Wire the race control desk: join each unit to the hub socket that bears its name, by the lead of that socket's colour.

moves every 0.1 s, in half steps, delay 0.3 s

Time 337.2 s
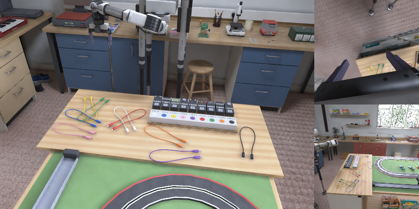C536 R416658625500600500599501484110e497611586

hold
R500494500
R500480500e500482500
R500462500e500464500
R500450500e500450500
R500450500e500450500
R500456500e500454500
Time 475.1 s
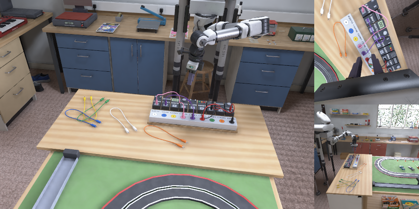C536 R542663518487599503521500598028e631601556

R391514470489408526500e450498467
R394522474485410524500e433482468
R396528473482412522500e420504455
R395540472479414518500e399542439
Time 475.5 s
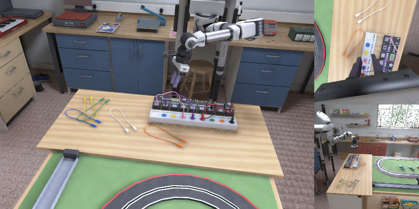C536 R520665513472595487459500591028e622601549

R393552471478412517500e372548437
R393564471475412513500e338538446
R394568474473412509500
R398574474472414504500
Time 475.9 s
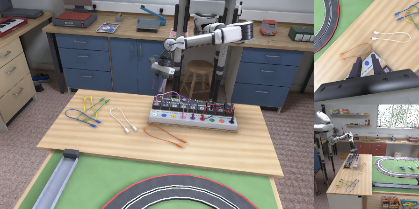C536 R499673508477589461414500551028e602606538

R403580475473416502500
R413584477475422499500
R421586479477428495500
R436590481481442493500
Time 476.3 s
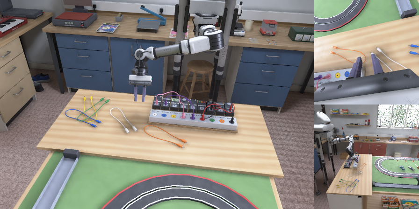C536 R478688503504580440400501493028e563616533

R450594485484458495500
R471582486490476496500
R486560492
R497534493
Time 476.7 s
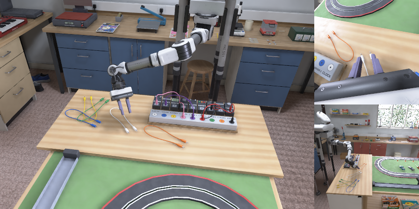C536 R464706499533572439412501453028e531634544

hold
hold
R501500498
hold
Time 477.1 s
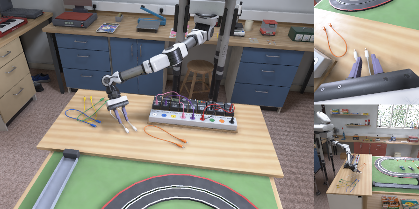C536 R463714498536571439414500449028e525641548

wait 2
R512514481500498500500
R522526464
R525534464
R515528479
R507524493
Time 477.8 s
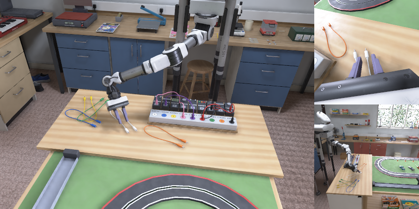C536 R464716496536571439414500449028e526642547

R501518498
R497514501
R498510499
R500506500
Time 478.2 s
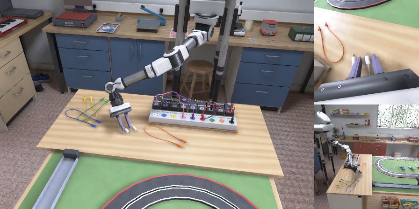C536 R467721492536571439414500449028e527645547

hold
hold
R500500500500500500472
hold
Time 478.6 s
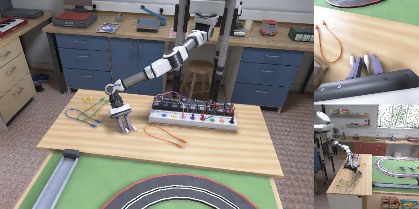C536 R467723492536571439414500449028e526646548

hold
hold
hold
hold
hold
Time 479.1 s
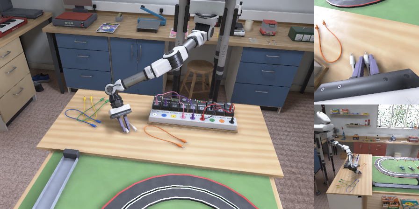C536 R467723492536571439414500449012e526646548

hold
R500488500500502500500
R500472500500504500500
R499452502502506501500
R496438507502508501500
R495430511502508501500
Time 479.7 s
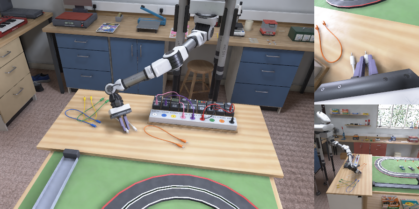C536 R467720492536570439413500450011e527644547

R496428514502510501500
R495418516502510501500
R492404516502512501500
R490384520503514499500
